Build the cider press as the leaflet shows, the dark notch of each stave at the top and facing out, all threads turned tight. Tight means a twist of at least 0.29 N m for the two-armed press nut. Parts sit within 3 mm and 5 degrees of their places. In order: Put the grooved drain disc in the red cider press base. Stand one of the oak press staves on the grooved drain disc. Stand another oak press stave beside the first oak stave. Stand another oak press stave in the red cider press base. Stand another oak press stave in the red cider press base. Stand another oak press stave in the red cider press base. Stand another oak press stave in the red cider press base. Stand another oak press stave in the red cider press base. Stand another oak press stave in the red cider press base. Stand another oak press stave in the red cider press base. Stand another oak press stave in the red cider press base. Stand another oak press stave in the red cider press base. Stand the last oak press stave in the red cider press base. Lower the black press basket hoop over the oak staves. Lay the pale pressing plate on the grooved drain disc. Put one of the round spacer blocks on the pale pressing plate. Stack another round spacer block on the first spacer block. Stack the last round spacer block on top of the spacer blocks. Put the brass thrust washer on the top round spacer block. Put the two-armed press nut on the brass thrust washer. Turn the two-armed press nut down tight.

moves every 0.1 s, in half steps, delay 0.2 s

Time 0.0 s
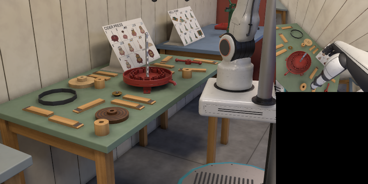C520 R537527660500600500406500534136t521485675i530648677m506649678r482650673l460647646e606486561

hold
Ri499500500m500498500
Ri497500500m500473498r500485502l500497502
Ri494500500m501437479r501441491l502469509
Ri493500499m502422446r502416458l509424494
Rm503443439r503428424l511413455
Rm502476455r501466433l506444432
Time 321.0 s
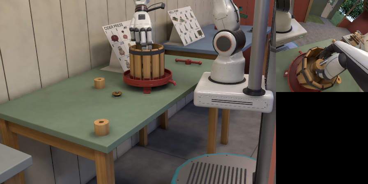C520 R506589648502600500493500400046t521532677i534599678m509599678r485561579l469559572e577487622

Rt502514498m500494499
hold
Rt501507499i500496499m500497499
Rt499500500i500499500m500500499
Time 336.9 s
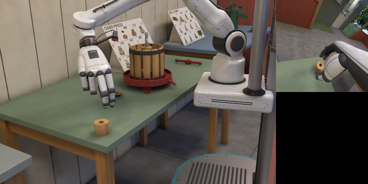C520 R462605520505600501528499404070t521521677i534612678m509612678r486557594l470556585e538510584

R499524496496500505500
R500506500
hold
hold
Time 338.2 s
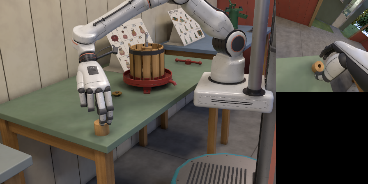C520 R460615514500600500529500404070t521520677i534612678m509612678r486557594l470556585e535515580

R496522501
R500518500
R502512501
R502506501
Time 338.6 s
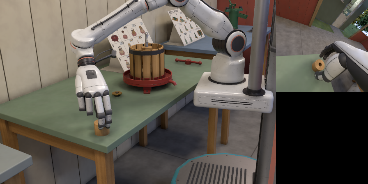C520 R459619513500600500529500404070t521520677i534612678m509612678r486557594l470556585e533517580

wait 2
Rt500503500i500497500m500497500
Rt500509500i500491500m500491500
Rt500512500i500488500m500488500
Rt500512500i500487500m500487500
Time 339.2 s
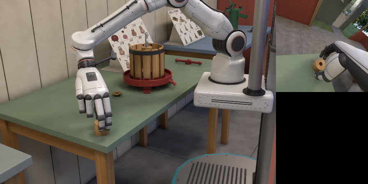C520 R459621513500600500529500404070t521521677i534612678m509612678r486557594l470556585e533518579

Rt500510500i500494500m500494500
Rt500499500i500499500m500499500
Rt500504499i499498499m499498499r500500499l501500499
Rt500508498i499495499m499495498r500500496l501500496
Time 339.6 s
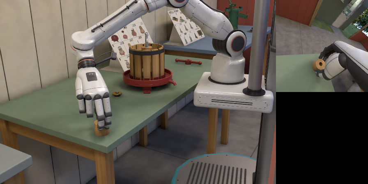C520 R459620513500600500529500404047t521531677i534599679m509600679r486557594l470556585e533518579

Rt501513497i499494498m500493497
Rm500494498r500500496l501501496
Rt501513498i499493499m500492498r500500496l501501496
Rr500500496
Rr500501496l500501497
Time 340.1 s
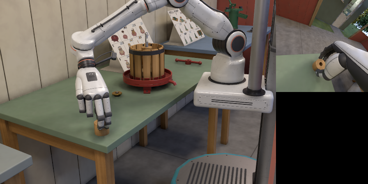C520 R459621513500600500529500404046t522532676i534598678m509599678r486557590l470556581e533518579

R503494503m500493498r500501496l500501497
R504478507
R506458516501500498500r499501496l500501497
R510436538500500494500
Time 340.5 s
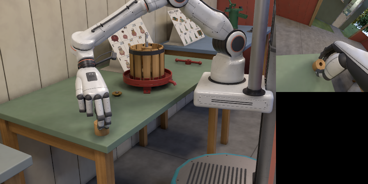C520 R459620513500600500529500404046t522531677i533598678m509599678r486558585l470557577e533517579

R517424565499500489500
R522424588498500487500r500502498l500501498
R525430599498500485500
R528436606499498483500
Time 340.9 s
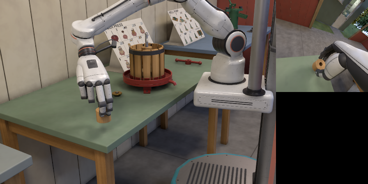C520 R461609521504600499529498404046t522531677i533598678m509599678r486558581l469559574e536512584

R530440605500498485500
R531440607499498487500
R531442607499498487500
R532444611499498489500
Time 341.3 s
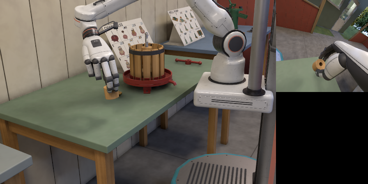C520 R468595543513599497529493404046t522531677i533598678m509599678r486560580l469559572e542504594

R533446609498498491500
R535444608498500491500
R533446608
R535446608
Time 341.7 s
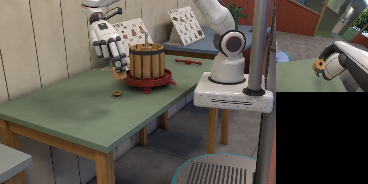C520 R475582566518598494529489405046t522531677i533598678m509599678r486560580l469559572e548498604

R537446609501500498500
R539446609500500500500
R541448612500500500500
R542448608501502502500
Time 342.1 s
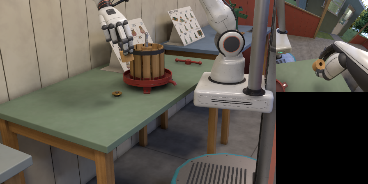C520 R482571588519598493528488405046t522531677i533598678m509599678r486560580l469559572e556494611

R544448608503502505500t500514497r499501499
R545450609504504507500
R545452609505504510500
R549452610507504510500
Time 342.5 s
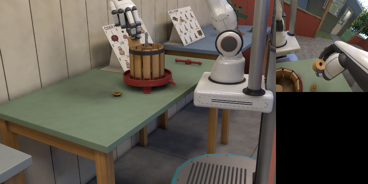C520 R490561608516598492527488405046t522531677i533598678m509599678r486560580l469559572e565490616

R549456606509506511500
R545470596509506511500
R542484585509504511500
R529504558507502506500
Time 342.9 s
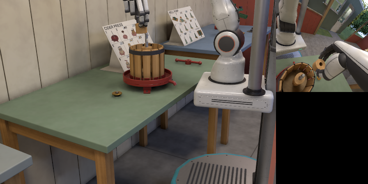C520 R501550634505600495524494403046t521531677i533598678m509599678r485561579l469559572e574487619

R516520532506502502500
R506520514
hold
hold
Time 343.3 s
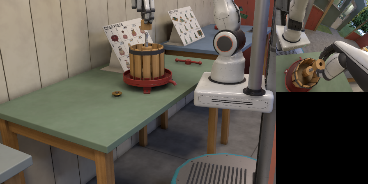C520 R507550648499600499521499402046t521531677i533598678m509599678r485561579l469559572e578487620

hold
hold
hold
R503498497
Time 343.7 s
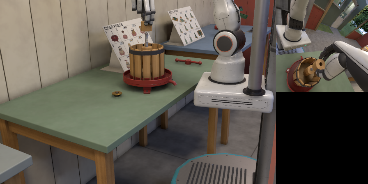C520 R507551648500600500521500402046t521531677i533598678m509599678r485561579l469559572e578487620

hold
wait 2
R500502500501500498500
R496504499501502496500
R494506498501502496500
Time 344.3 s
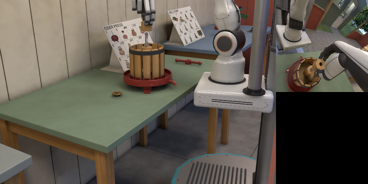C520 R507551648500600500521500402046t521531677i533598678m509599678r485561579l469559572e579486619

R498506499
R502506501
R502506499
R502508499
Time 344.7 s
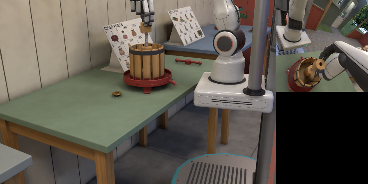C520 R506552648502600501521500402046t521531677i533598678m509599678r485561579l469559572e577487620

R502510501
R502508501
R502508501
R502506499
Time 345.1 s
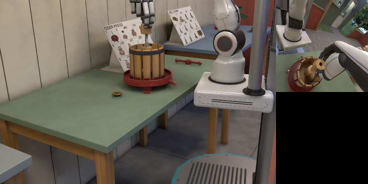C520 R506555648502600501521500402046t521531677i533598678m509599678r485561579l469559572e577487620

hold
hold
hold
R502514501
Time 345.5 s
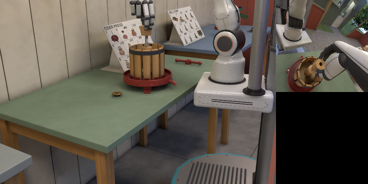C520 R506556648502600501521500402046t521531677i533598678m509599678r485561579l469559572e577487620

R502534501
R502548501
R502552499
R502548499
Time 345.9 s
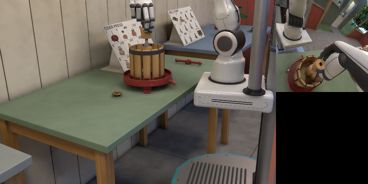C520 R506561648502600501520500402046t521531677i533598678m509599678r485561579l469559572e577487620

R502538499
R502520499
hold
hold
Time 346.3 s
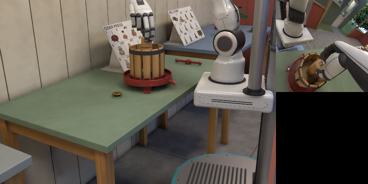C520 R506571648503600501521500402046t521531677i533598678m509599678r485561579l469559572e576487621

hold
Rt500507499i500497499m500497499
R500496500498500499500t501500500i500499500m500499500
Rt500499500i500501500m500501500
R502496501500500500500t500499500i500502500m500502500
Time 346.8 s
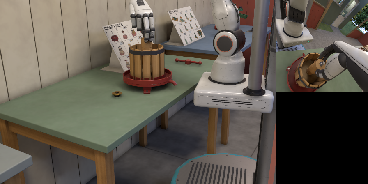C520 R506571648502600501521500402046t521531677i534598678m509599678r485561579l469559572e576487621

R502496499t500499500i500503500m500503500
Rt500498500i500503500m500503500
Rt500496500i500506500m500505500r500500504l501498504
Rr500498505l500498504
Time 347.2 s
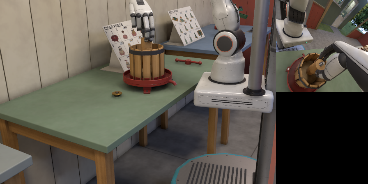C520 R506571648502600500521500402051t521528677i534600678m509601678r485561579l469559572e575488621

Rt500499500r500497510l501497508
R502496501t500501500r500499506l500499505
R502484501t500502500r500500505l501500505
R502468501t500499500i500503500m500502500r500500503l501500502
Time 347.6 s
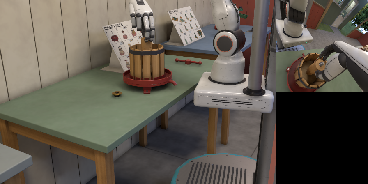C520 R506571648502600500521500402059t521526677i534606678m509606678r486558587l469556578e575487621

R502450501t500497500m500503500r500500503l501500502
R500438500t500497500i500503500r500500503l500500502
R495438496500498500500r500500503l500500502
R487452488498496499500r500499502
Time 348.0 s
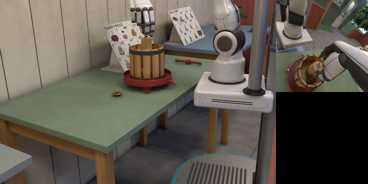C520 R506563648502600500521500402062t521525677i534608678m509608678r486558591l469556582e576487621

R472484473497492497500l501499501
R458516459497488497500l501499501
R447548447497484497500
R438566440496482499500
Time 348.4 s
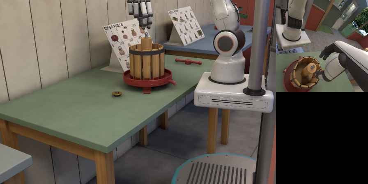C520 R502555644502600499525499403064t521524677i534609678m509609678r486557594l469556584e575488621

R439576439496484501500
R443580438497486503500
R449584439497488503500
R452588442499490504500
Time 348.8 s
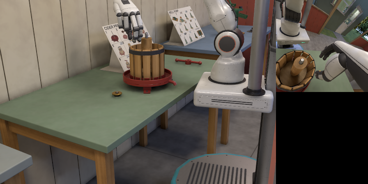C520 R488570631504600497537496407064t521524677i534609678m509609678r486557594l470555584e563492622

R457592448499492504500
R461596449501494504500
R464598452502494507500
R467598455502494507500
